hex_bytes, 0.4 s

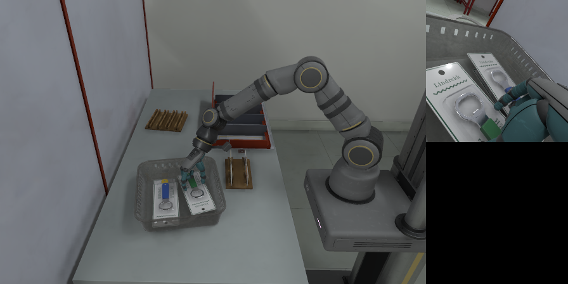R -59 693 797, 9 98 -15, -84 0 -54, 34, tips 13 7 105, 13 70 106, 5 36 59. Base. Camera 731, 0 55 83, 100 0 0

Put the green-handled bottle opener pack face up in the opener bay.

73C62237C7AA7F79C2C438008008008008008008008007EE800800800
